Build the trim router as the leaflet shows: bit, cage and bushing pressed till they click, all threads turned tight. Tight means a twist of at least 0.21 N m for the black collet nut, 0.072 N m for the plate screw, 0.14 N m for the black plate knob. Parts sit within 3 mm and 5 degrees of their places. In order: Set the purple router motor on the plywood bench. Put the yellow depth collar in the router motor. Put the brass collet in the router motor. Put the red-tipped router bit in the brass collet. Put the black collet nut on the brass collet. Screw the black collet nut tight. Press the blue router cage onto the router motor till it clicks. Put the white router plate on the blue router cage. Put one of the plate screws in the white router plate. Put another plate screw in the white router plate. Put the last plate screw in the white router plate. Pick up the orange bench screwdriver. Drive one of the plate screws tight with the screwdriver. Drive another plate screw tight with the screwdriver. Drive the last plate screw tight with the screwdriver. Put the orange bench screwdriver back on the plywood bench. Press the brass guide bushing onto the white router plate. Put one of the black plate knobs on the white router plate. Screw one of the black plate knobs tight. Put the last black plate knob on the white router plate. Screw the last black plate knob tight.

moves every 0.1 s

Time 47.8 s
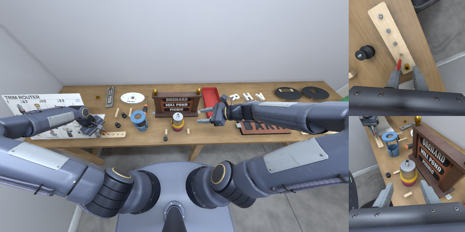C556 R533629337427562529537500593059e582534268 L384673331500600500451500413026e386560274 E497556

L500511500
L501503500
hold
L501499499500500500474
hold
L500499499
hold
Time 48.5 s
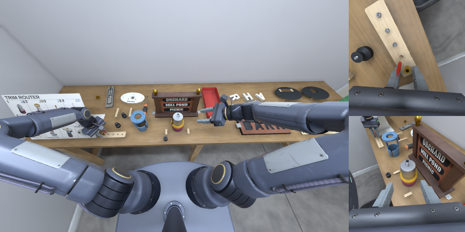C556 R533629337427562529537500593059e582534268 L384675331500600500451500413026e385562275 E497556

hold
hold
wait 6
L501499500
hold
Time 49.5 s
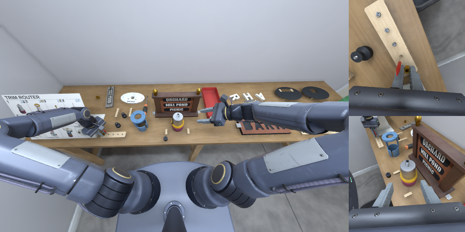C556 R533629337427562529537500593059e582534268 L384675331500600499451500413012e385562275 E497556

hold
L501487500
L501473500e507487488
L499461499e510481482
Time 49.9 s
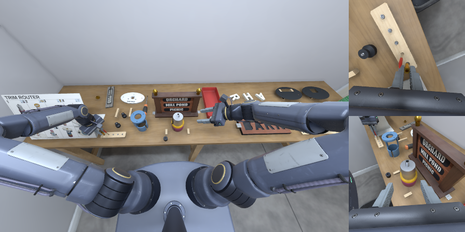C556 R533629337427562529537500593059e582534268 L384668332500600500451500413012e386559273 E497556

L497455497e514478481
L497454496e516478482
L502457497500499500500
L517461499500498500500
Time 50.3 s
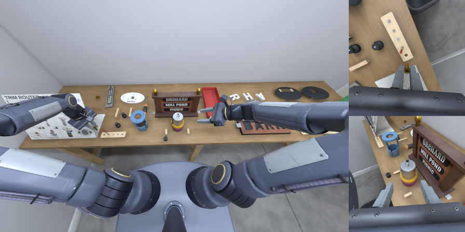C556 R533629337427562529537500593059e582534268 L384650331500600500452500412012e393550266 E497556

L534463502500498500500
L544464503500498500500
L547466504500497500500
L549472505500497500500
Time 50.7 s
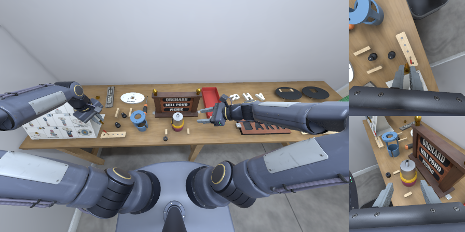C556 R533629337427562529537500593059e582534268 L402636333499600500455500410012e403542263 E497556

L553478507500497500500
L554486508500497499500e502500509
L554492508500497499500
L555497509500498499500
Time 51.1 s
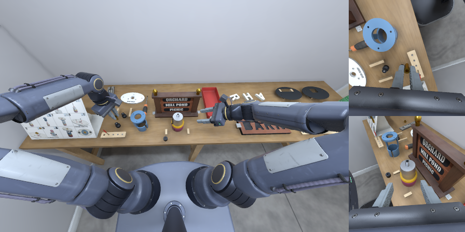C556 R533629337427562529537500593059e582534268 L425631337500600500459500409012e405541266 E497556

L557499509500498500500
L556499509500497499500
L557499509500497499500
L556499510500497499500e507511538
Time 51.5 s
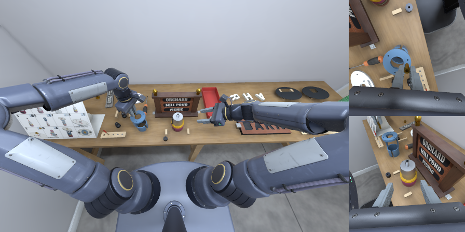C556 R533629337427562529537500593059e581534268 L449630341500600499463499407012e406544278 E497556

L556500510500497500500e511512540
L555500509500497500500e517511539
L557499509e523510539
L557499510501498499500e527511537
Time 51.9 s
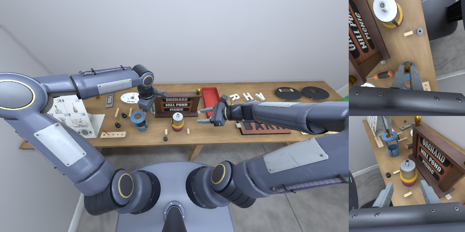C556 R533629337427562529537500593059e581534268 L472631345500600499466499406012e413548295 E497556

L555500510501497499500e531511535
L553500508e533511531
L550501506500498500500e534510527
L545502503e532509522
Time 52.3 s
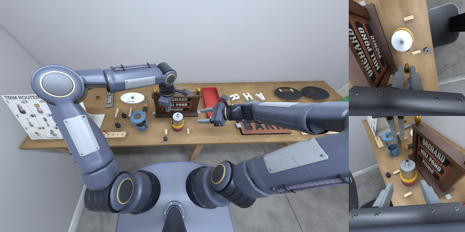C556 R533629337427562529537500593059e581534267 L493631349499600499469499405012e427553309 E497556

L541504501e530509518
L531510500
L517514499
L507510499
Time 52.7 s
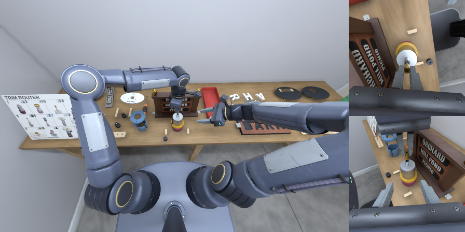C556 R533629337427562529537500593059e581534267 L505636349500600499469499405012e437556315 E497556

hold
hold
hold
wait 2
L497499499
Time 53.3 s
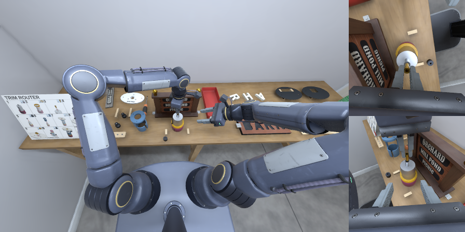C556 R533629337427562529537500593059e581534268 L505636349500600499469499405012e438557315 E497556

hold
hold
hold
L500501498501500500500
L501503498502500501500
